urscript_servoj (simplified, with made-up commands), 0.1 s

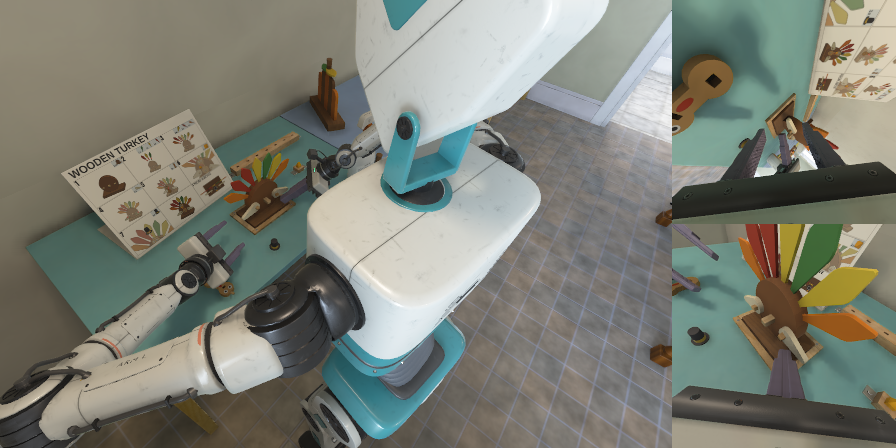R joints 92 37 -136 92 -67 -2 -23, 560 -106 33, 44 58 -68, 80 -60 1, 0. L joints 58 64 -97 110 108 3 88, 490 127 81, 56 -71 -43, 73 18 66, 68. Torso joints 400. Base. Camera -101 334 820, 45 -48 -75, -66 -74 7
right: servoj([1.6073, 0.6487, -2.3733, 1.6055, -1.1671, -0.0311, -0.3968])
right: rq_move(255)
left: servoj([1.0122, 1.1137, -1.6967, 1.9163, 1.8899, 0.0470, 1.5349])
left: rq_move(120)
set_torso([0.400])
set_base([0.000, 0.000, 0.0000])

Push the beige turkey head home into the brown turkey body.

right: servoj([1.5800, 0.6408, -2.3667, 1.5854, -1.1696, -0.0061, -0.3970])
left: servoj([1.3047, 1.1271, -1.9108, 1.9072, 1.8813, -0.1620, 1.4743])
set_base([0.000, 0.000, 0.0002])
